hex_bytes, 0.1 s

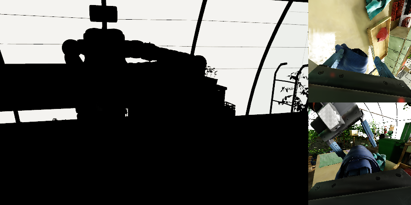R -210 292 1178, 93 0 -36, -35 -26 -90, 4. L -178 277 1170, -20 83 -51, -30 -55 -78, 92. Base. Camera 1282, 0 23 97, 100 -1 0

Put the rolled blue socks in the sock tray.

800800800800800800FE77FF8008417F17FA7FC294800800800
